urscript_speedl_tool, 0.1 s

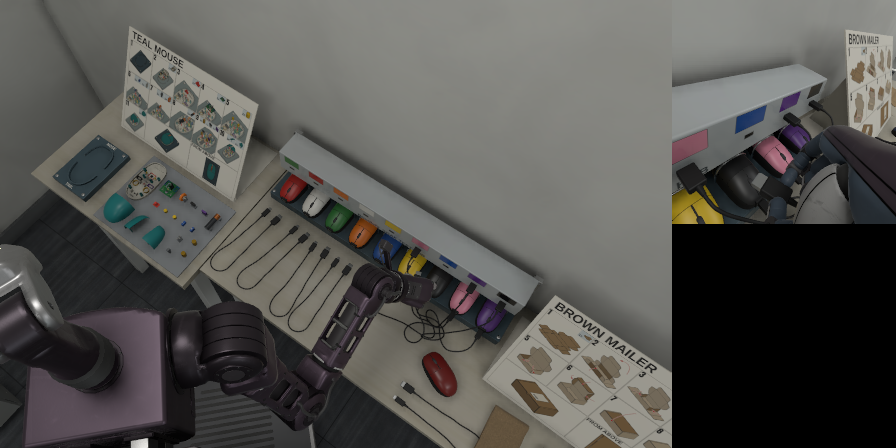R 201 1141 407, 9 91 41, 97 2 -25, 5, tips 15 26 90, 15 50 92, 5 36 54, -8 34 49, -16 30 49. Base. Camera 1293, 2 90 43, 100 -2 0

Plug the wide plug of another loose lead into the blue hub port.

speedl(in_tool([0.020, 0.103, 0.030, -0.39, -0.03, 0.91]), a=5)
rq_move(255)
set_thumb([0.000, 0.000, 0.000])
set_index([0.000, 0.000, 0.000])
set_middle([0.000, 0.000, 0.000])
set_ring([0.000, 0.000, 0.000])
set_little([0.000, 0.000, 0.000])
set_base([0.000, 0.000, 0.00])
